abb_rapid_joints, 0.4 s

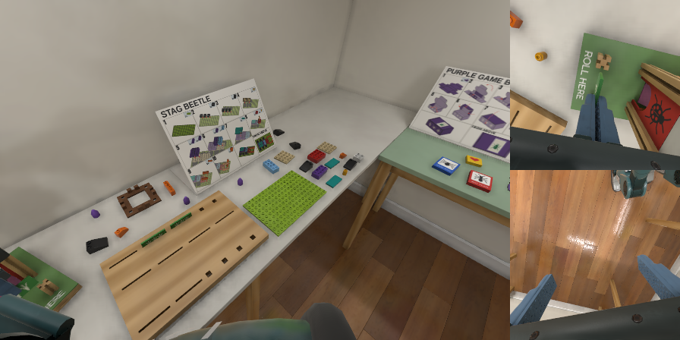R joints 38 111 -32 133 -73 84 -150, 270 -388 281, 1 1 -100, 0 100 1, 110. L joints 90 130 -111 120 80 -72 -17, 146 539 110, 1 0 -100, 14 99 0, 3. Torso joints 407. Base. Camera 110 22 583, 72 20 -66, 27 -96 0
T_ROB_R: MoveAbsJ [38.3,111.3,-32.5,133.2,-72.6,83.6,-150.2], vmax, fine, tool0;
T_ROB_R: g_MoveTo 110.0;
T_ROB_L: MoveAbsJ [90.3,129.6,-111.2,119.5,79.5,-71.6,-16.8], vmax, fine, tool0;
T_ROB_L: g_MoveTo 2.8;
Set_torso [407.4];
Set_base [0.0,0.0,0.0];

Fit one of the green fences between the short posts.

T_ROB_L: MoveAbsJ [90.1,129.6,-112.6,118.7,78.9,-70.1,-17.4], vmax, fine, tool0;
T_ROB_L: g_MoveTo 0.1;
